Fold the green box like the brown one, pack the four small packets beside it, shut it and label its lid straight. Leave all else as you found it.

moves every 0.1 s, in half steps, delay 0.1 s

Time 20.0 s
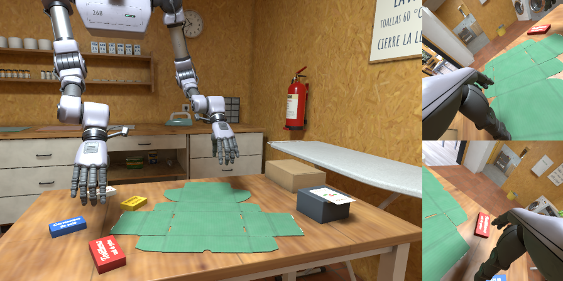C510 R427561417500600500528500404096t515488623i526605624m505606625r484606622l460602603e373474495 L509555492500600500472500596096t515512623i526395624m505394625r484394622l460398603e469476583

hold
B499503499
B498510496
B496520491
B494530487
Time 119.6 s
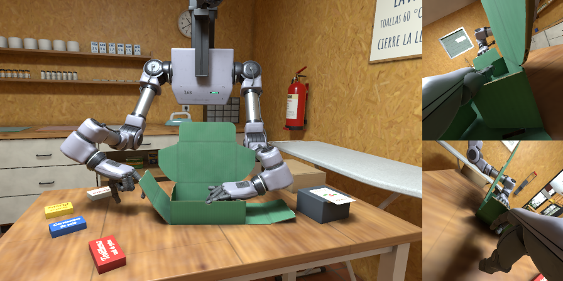C510 R438577448525597500597475501067t515508625i525591626m505589626r489540566l473538560e415543524 L509589452452588508587546518000t555400581i524411625m505433624r487433621l456378586e549549529

R529492504501500486500t500503500i499491500m500495500 Li499508500
R525492503502500484500i500497500m500496500
R524490505500500483500t500503500i500497500 Lm500501502
R524490505500500483500m500498499 Lm500502502
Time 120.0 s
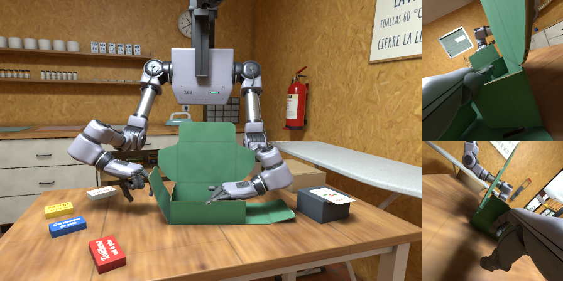C510 R446575449535594500594465501054t515512625i524581626m505581626r489540566l473538560e417543524 L509589452453588508587545518000t555400581i523422625m505432624r487432621l456378586e549549529

R525492506501500481500t501511498i499493499m500494498r500501498l500500498 Lm500503502
R528492503501500481500t501520496i499489498m500490497r500500497l500500497 Lm500502502
R529494504500500483500t500499500i500501500m500502501r500500501l500500501 Lm500501502
R529494504500500483500m500507502r500500502l500500502 Lm500500502
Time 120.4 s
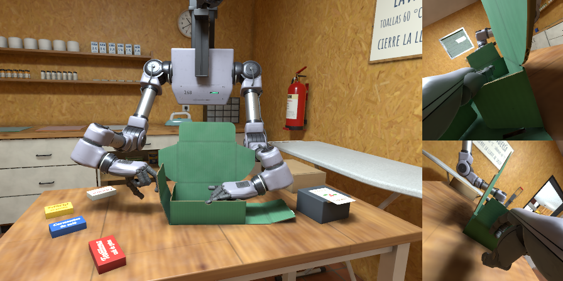C510 R452573449547588501588453501036t516523623i523574625m505574624r489540564l473538558e418544525 L509589452452587508587546518000t555400581i523422625m505434625r487432621l456378586e549549529

R528494506500500483500t499488502m500510502r500500502
R528496506499500484500m500506501
R529498504501500486500m500504500
R529500504501500486500
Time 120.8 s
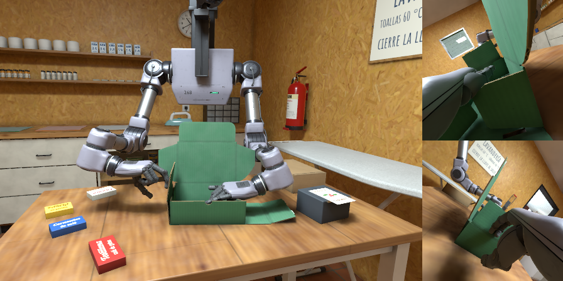C510 R459571449558582500582442501050t515515625i523579626m505581626r489540566l473538560e419545525 L509589452452587508587546518000t555400581i523422625m505434626r487432621l456378586e549549529

R529500504499500487500
R531504505500500490500m500502500
R535506506
R534508507502498501500i500505500m500498500
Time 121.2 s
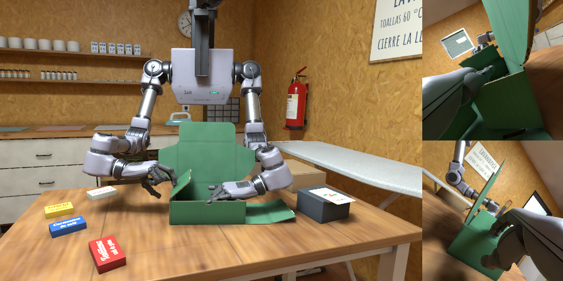C510 R466571449565576500576435501050t515514625i523576625m505582625r489540566l473538560e422545525 L509589452451587508587547518000t555400581i523422625m505434626r487432621l456378586e549549529

R533508506501496506500i500504500
R528506506500494510500m500497500
R523508506500496520500i500500501
R518510506499498529500i500499500
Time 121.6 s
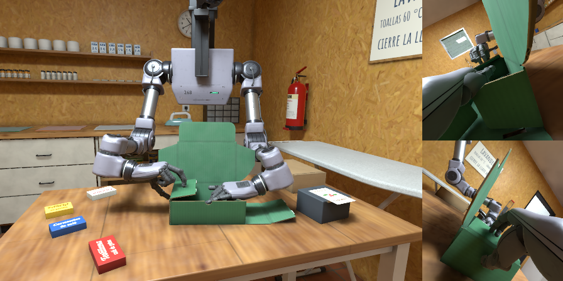C510 R473572450563577502577437503052t515514625i524581625m505580625r489540566l473538560e428545525 L509589452452587508587546518000t555400581i523422625m505434626r487432621l456378586e549549529

R512512504498500533500i500498500m500499500
R509512504499500536500
R509514504499500536500
R508516506500500534500
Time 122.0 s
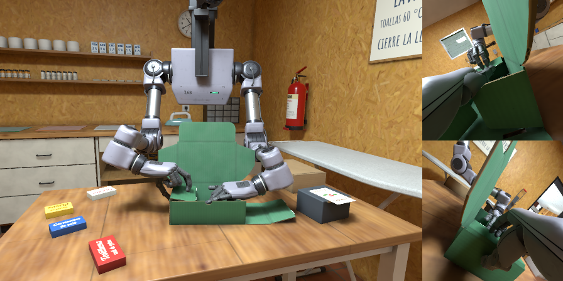C510 R475574450544590502590456504051t515513625i523579625m505580625r489540566l473538560e438546525 L509589452452587508587547518000t555400581i523422625m505434626r487432621l456378586e549549529

R506518505500500534500
R505518504498500533500t501502500
R502512504499500522500m500499501
R499504504
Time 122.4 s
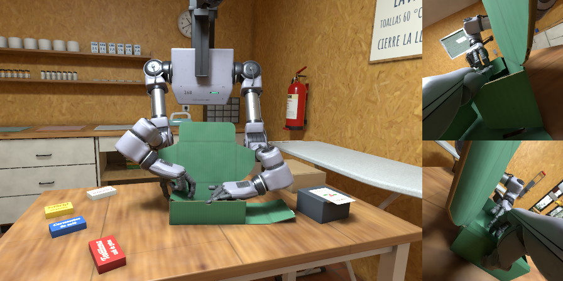C510 R476577450520598501598480505051t515513625i523579625m505579625r489540566l473538560e449544524 L509589452452587508587546518000t555400581i523422625m505434626r487432621l456378586e549549529

hold
Rt500502499
hold
Lt499501502m500499499
Rm500499499 Lt498502503m500498498
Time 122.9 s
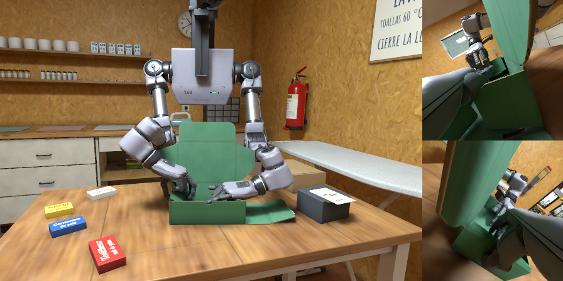C510 R476578450517599501598483505050t515514624i523579625m505579626r489540566l473538560e451544524 L509589452452587508587546518000t555400581i523422625m505434626r487432621l456378586e549549529

Lm500497498
Rt500502500 Lm500497499
Lm500499501
Lm500501501
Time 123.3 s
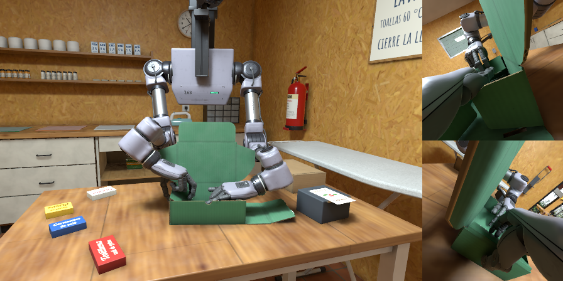C510 R476578450517599501598483505050t515514624i523579625m505579625r489540566l473538560e451544524 L509589452453588509588545518000t552401583i523422625m505431624r487432621l456378586e548549529

Rt501503501 Lm500502501r500501501
Rm500499500 Lm500503501
Rm500499500 Lm500504501r500502501
Rm500499500 Lm500505501
Rm500499500
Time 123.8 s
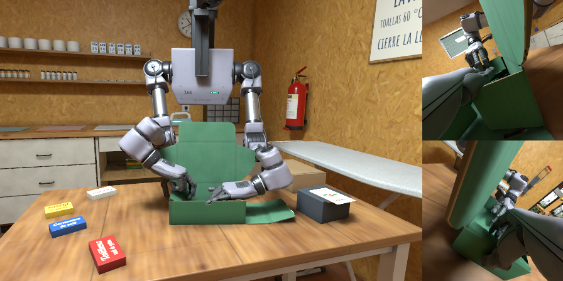C510 R476578450517599501598483505050t515514625i523579625m505579625r489540566l473538560e451544524 L509589452452588508587546518000t553402583i523422625m505432625r487433622l456378586e549549529

hold
Lt500501501m500500499r500498498
Rt500501500i500498500m500499500
R500504503i500495500m500500501 Lm500500498r500498499
R499506504i500499500m500499500
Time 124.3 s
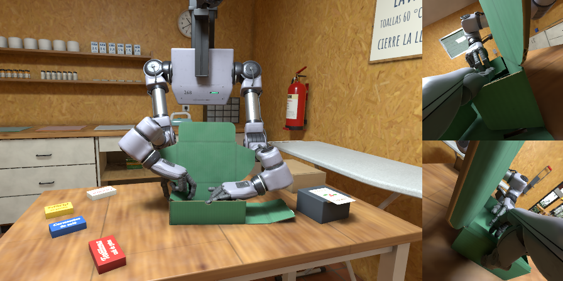C510 R476578450517599501598483505050t515514625i523579625m505579625r489540566l473538560e451544524 L509589452452587508587546518000t552402584i523422625m505432625r487433621l456378586e549549529

R499508504500500497500t501514498i500495500m500494499r500500498l500500498 Lr500500501
Rt502528493i499489498m500487496r500500497 Lm500502501
R495506504500500500500t503537489i499483497m500484495r500500497l500500497
R498504503500500503500r500500497 Lm500501502
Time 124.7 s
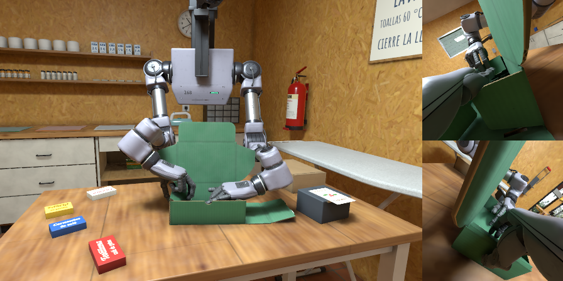C510 R475578450518598500598482505042t515518624i523574625m505574624r489540565l473538558e450544524 L509589452453588508588545518000t552402584i523422625m505432624r487432621l456378586e548549529

R498502503502500504500t504536488i499488497m500490498r500500497l500500498 Lm500501502
R500502503502500504500t504536488i499491498r500500497l500500498
R498502503502500504500t504536487i499491498m500494500r500501498l500500498 Lm500501502
R498502503500502503500t504536486i499491498m500493499r500501498l500500498 Lm500500502
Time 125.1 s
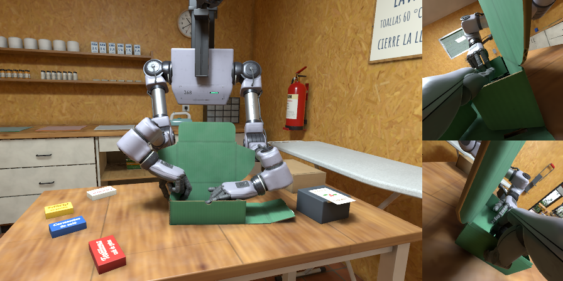C510 R474579450514599501599486505021t515526623i522562623m505562622r488543561l473538556e450543524 L509589452452587508587546518000t553402584i523422625m505433625r487432622l456378586e549549529

R498502503500502503500t504534486i499488497m500491498r500501498l500501498 Lm500499503
R498502503502500504500i499487496m500489497l500501498
R496502502502500504500l500501498
R493500503502500504500r500499499l500501498 Lm500499499
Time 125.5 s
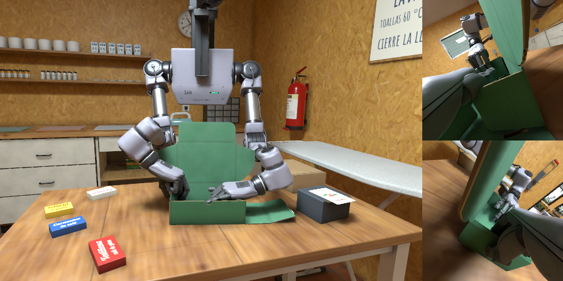C510 R472579450510599501599490505014t514532623i522561624m505561623r488544558l473538553e451543524 L509589452452587508587546518000t553402584i523422625m505433626r487432622l456378586e549549529

R490502503502500504500r500499499 Lt499501501m500498499
R489502502t505532486i499485495m500487495l500501499 Lm500498498
R488502503501502491500
R486500502502502480500i499483494m500486494r500499499 Lm500501500
